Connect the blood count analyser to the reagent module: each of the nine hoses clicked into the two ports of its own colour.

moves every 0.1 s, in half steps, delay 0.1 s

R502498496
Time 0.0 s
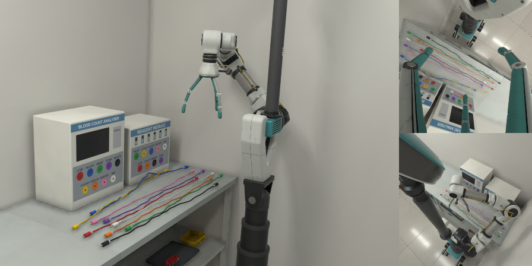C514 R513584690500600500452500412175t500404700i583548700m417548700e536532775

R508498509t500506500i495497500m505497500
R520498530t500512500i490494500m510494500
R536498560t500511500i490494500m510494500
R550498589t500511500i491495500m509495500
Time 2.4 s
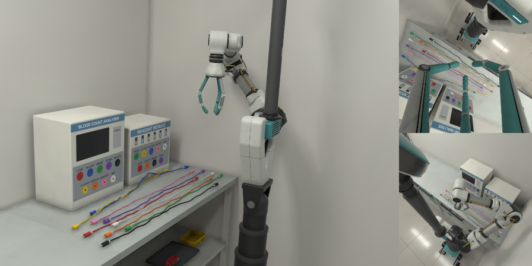C514 R517584689500600499458499409038t500475700i522513700m478513700e536537770

B488562526
B487565528
B486568529
B486570530
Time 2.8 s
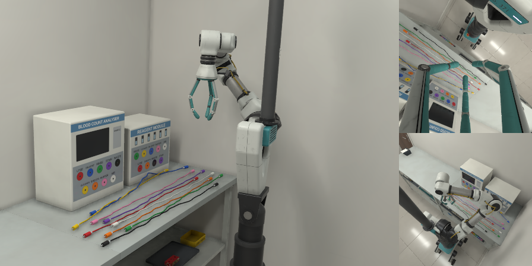C514 R508584658500600499465499406038t500475699i522513700m478513700e522538742

B486572530
B486571530
B486569529
B487566528
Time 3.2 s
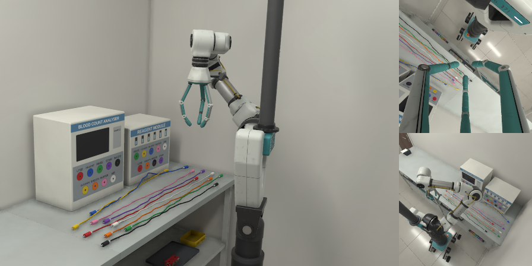C514 R502584623500600499473499404038t500475699i522513700m478513700e509538709

B488562526
B489556523
B490550520
B492543518
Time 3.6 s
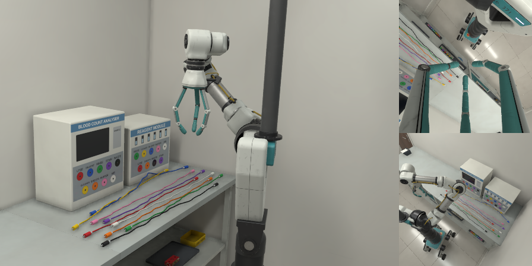C514 R499584595500600500480500402038t500475699i522513700m478513700e500539683

B494535515
B495526511
B497516507
B499507503
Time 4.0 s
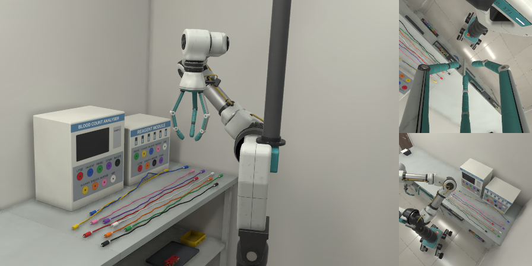C514 R498584581500600500483500401038t500475699i522513700m478513700e497539671

hold
hold
hold
hold
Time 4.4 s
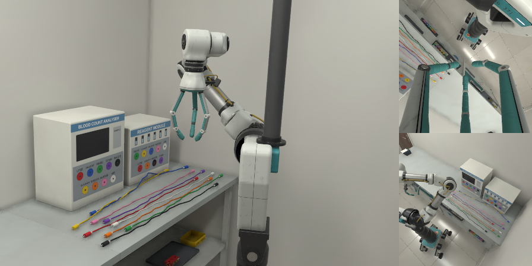C514 R498584582500600499484499401038t500475699i522513700m478513700e497539669

hold
hold
hold
hold
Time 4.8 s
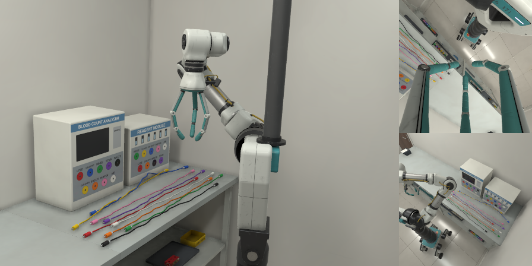C514 R498584581500600499484499401038t500475699i522513700m478513700e496538668

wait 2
R502500496
R502508496e491522504
R501520497e481542501
R501536497e476562499
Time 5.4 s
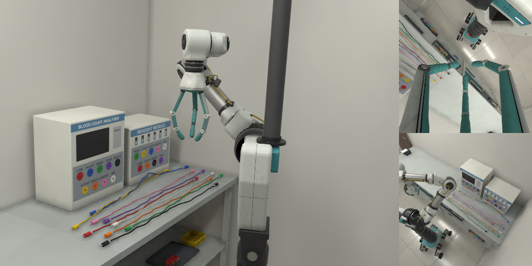C514 R498585581500600499484499401038t500475699i522513700m478513700e495540668

R499550498e473574499
R501562497e474578501
R501566497e475578502
R501564497e478574503
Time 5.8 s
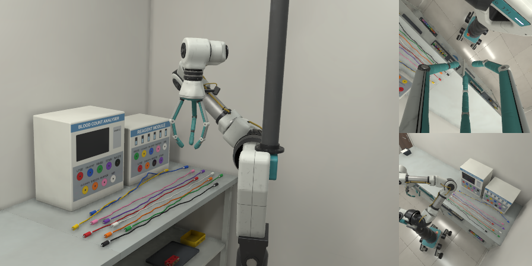C514 R498593581500600499484499401038t500475699i522513700m478513700e490552667

R501558497e479570502
R501552497e482566502
R502552496e482564502
R502554496e482564502
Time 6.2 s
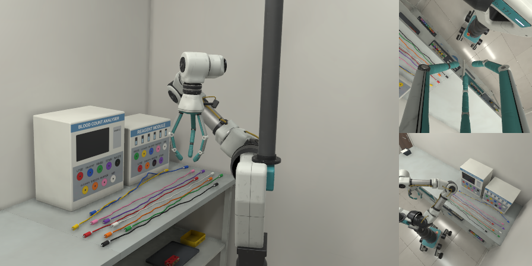C514 R497603581500600499484499401038t500475699i522513700m478513700e487562666

R502556496501500497500e482564502
R501556497e481566503
R501554497e479566502
R501556497500500500500e478566503
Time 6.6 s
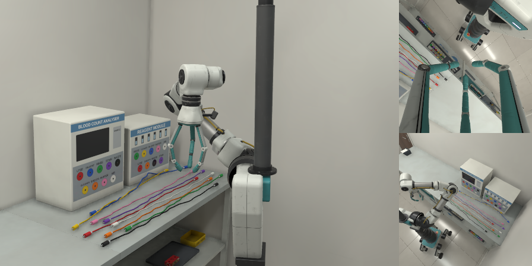C514 R497612581501600499484499401038t500475699i522513700m478513700e484572665

R502554496e478564500
R502556496e477564501
R503556498e476564499
R503556498e476562499
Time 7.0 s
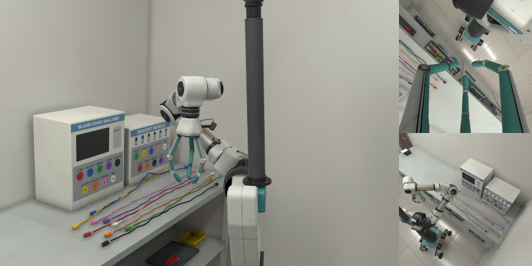C514 R497620581501600499484499401038t500475699i522513700m478513700e481579665

R505550497e476558499
R505538497e479550497
R507522496e483536497
R505510497501500502500e489522498
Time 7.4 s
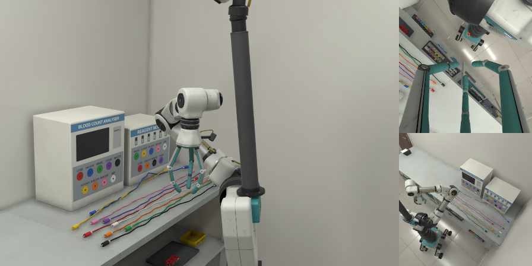C514 R498629581501600499484499401038t500475699i522513700m478513700e476590663

Re498508504
hold
hold
hold
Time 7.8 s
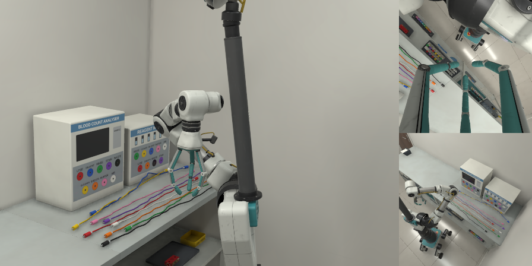C514 R498630581500600500484500401038t500475699i522513700m478513700e476590663

hold
hold
R499500496498500501500
R491502489496502501500e501510512
R478504481491506501500e508508523
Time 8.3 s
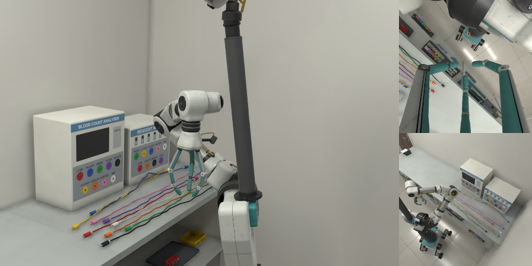C514 R498630581500600499484499401038t500475699i522513700m478513700e476590663

R461508473485510503500e517508532
R439512466477512506500e527508544
R417514462471516510500e532514555
R392514464467516515500e543514568
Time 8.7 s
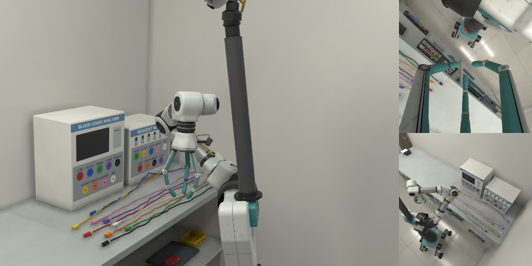C514 R491632577498600490479490403038t500475699i522513700m478513700e479591668

R367514471461518521500e553518575
R344512482458516528500e565518582
R324508500457514536500e572528589
R309502524460512544500e578534592
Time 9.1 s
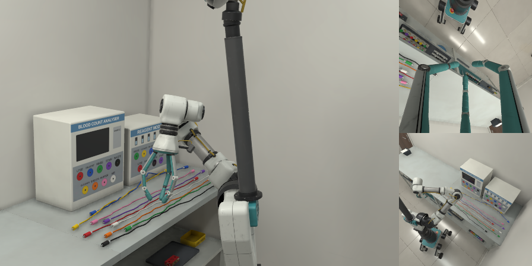C514 R472634571488596474472471408038t500475699i522513700m478513700e485592677

R303498550463510553500e584542593
R304496578468508560500e592550595
R317496601472504567500e603554592
R337498619479500569500e608562589
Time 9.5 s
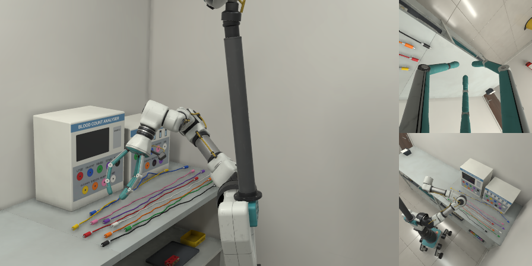C514 R435633578460580454480444420038t500475699i522513700m478513700e502599694

R360502630485496570500e609568581
R390508634492494570500e609576574
R419514631498492569500e609582566
R450522620503488565500e607582556
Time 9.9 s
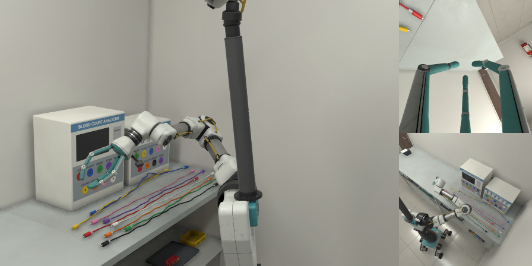C514 R412632596438558448501434425038t500475699i522513700m478513700e514607703

R477528602505486562500e600584546
R496532584506484556500e595580538
R513536566507484550500e588578530
R526536550508486545500e579572521
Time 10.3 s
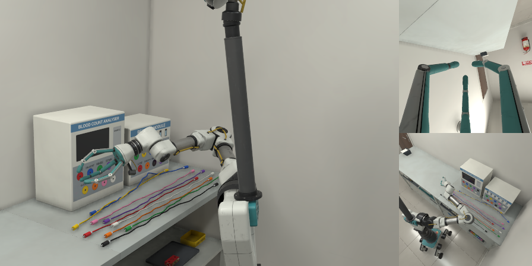C514 R405635616425533443532442425038t500475699i522513700m478513700e534622712

R532534534507486539500e568566515
R533530521505488533500e557558510
R531524510503488527500
R527520504503490519500
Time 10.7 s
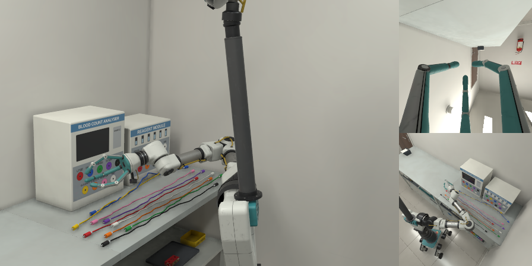C514 R409639622424520438548453426038t500475699i522513700m478513700e542630714

R519514499502494513500
hold
hold
hold
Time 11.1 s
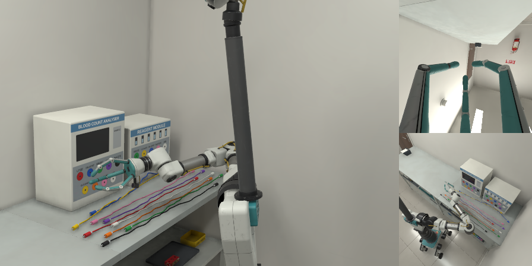C514 R413642623425513435555459427038t500475699i522513700m478513700e547635715

hold
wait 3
R501496494
R501492497499500503500
R502486503496502505500
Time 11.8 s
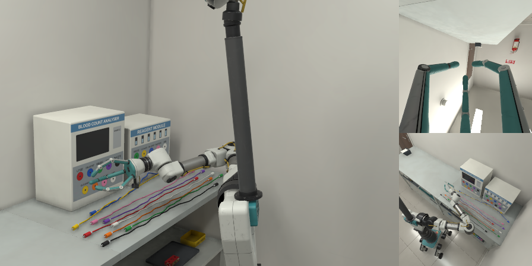C514 R413641623425513435555459427038t500475699i522513700m478513700e547635715

R503478508493502507500
R506472516490504507500
R507466522489504509500
R513462530488506511500
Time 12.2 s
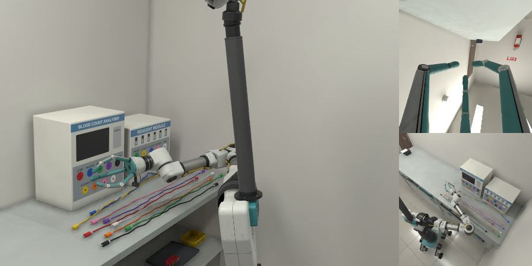C514 R413638625424509436555458428038t500475699i522513700m478513700e548637715

R517458537489506512500
R523456545489508512500
R527456552489508512500
R532460558491508511500
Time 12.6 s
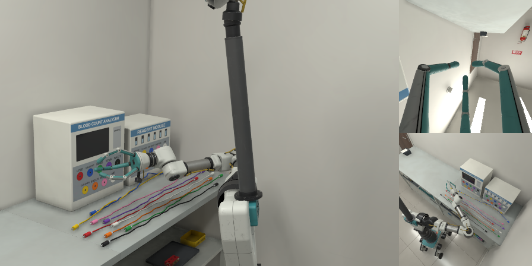C514 R416630634421498439555456429038t500475699i522513700m478513700e557643714

R540462563495508511500e566518487
R547468567499508510500
R556476569503510508500
R559484566508510504500
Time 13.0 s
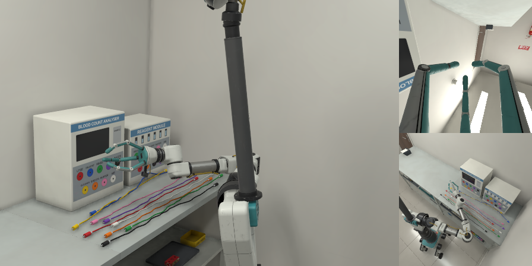C514 R423624645418493444554458427038t500475699i522513700m478513700e568646712

R562490564513510501500
R564500560517510496500e589472467
R566510555522510490500e589462464
R565518550526512485500e587452461
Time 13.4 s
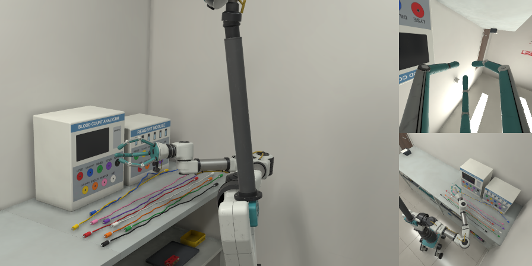C514 R433624656414498448549464421038t500475699i522513700m478513700e583642707

R561528548532512479500e579440459
R559536545535512474500e572426457
R556544544539514469500e563414453
R553548544542514465500e554404452
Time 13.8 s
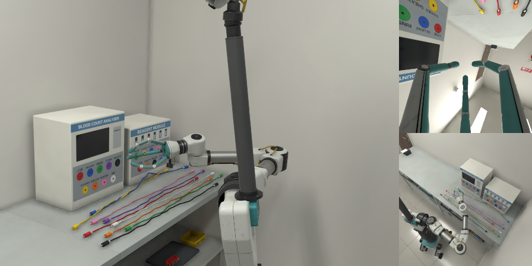C514 R441630663412515455540472413038t500475699i522513700m478513700e593634702

R550550546544516461500e542398451
R547550548544518458500e530396451
R544546552544518458500e518396452
R543542553544518458500e507396452
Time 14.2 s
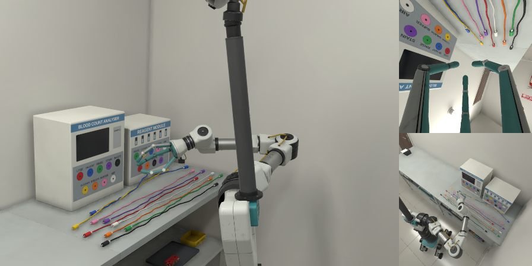C514 R450642673415546472525489404038t500475699i522513700m478513700e601613692

R539534555543518459500e497400456
R537528555542518462500e488404457
R533518553540518466500e483412461
R529510550538518470500e478420464
